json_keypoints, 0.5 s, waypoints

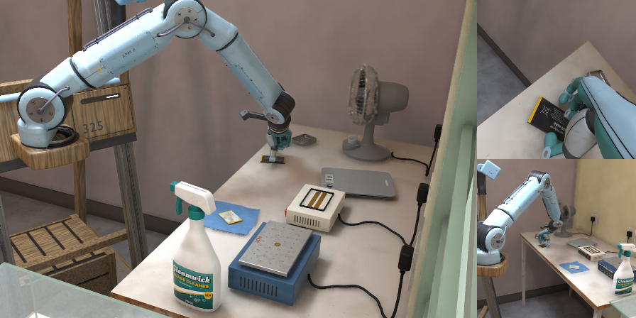R 438 571 9, 0 0 -100, -71 71 0, 33, tips 15 14 109, 16 80 110, 6 44 74, -10 40 66, -22 40 59. Camera 1583 -497 692, -71 58 -40, 62 78 3
{"arm": {"points": [438.4, 571.3, 129.2, 456.6, 552.5, 9.2, 419.4, 589.9, 9.3], "thumb": [15.4, 14.0, 108.7], "index": [15.9, 79.8, 109.9], "middle": [6.0, 43.9, 73.9], "ring": [-10.0, 40.2, 66.0], "little": [-21.7, 39.5, 59.0]}}

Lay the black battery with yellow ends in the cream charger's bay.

{"arm": {"points": [436.9, 570.5, 113.6, 455.1, 552.0, -6.5, 417.9, 589.3, -6.3], "thumb": [15.4, 13.9, 108.8], "index": [15.9, 79.9, 110.0], "middle": [6.0, 43.9, 73.6], "ring": [-10.1, 40.1, 65.9], "little": [-21.5, 39.6, 59.1]}}
